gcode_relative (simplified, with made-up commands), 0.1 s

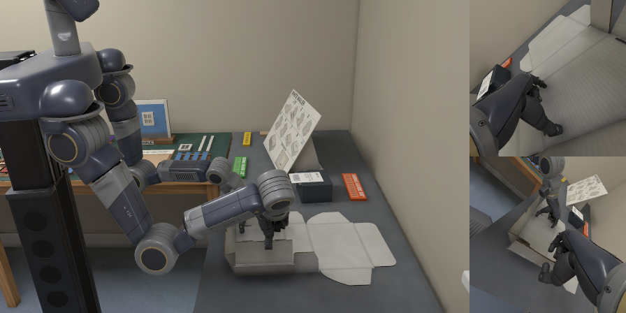R 477 -192 143, 0 0 -100, 11 99 0, 15, tips 17 26 106, 17 67 108, 6 44 74, -10 40 66, -21 39 60. L 491 56 14, 2 0 -100, -100 6 -2, 66, tips 15 10 122, 15 -99 125, 6 -44 74, -10 -40 66, -22 -39 60. Base. Camera 353 -1031 749, 6 91 -40, 100 -9 -5

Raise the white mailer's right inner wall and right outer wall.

T1 G91 G1 X0.0 Y0.7 Z-4.5 A0.0 B0.0 C0.0 S13.0
T2 G91 G1 X0.0 Y0.0 Z0.0 A0.0 B0.0 C0.0 S62.9
T2 M100 (index) 0.8 0.9 0.0
